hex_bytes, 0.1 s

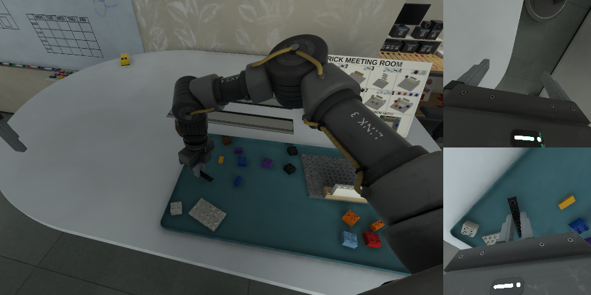R -73 530 429, 0 100 0, 60 0 80, 15. L -409 274 225, 0 100 0, -19 0 -98, 110. Base. Camera 581, 0 70 71, 100 0 0

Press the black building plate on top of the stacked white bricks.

6FF87F7C48057FA7ADFF2800800800800800800000800800800
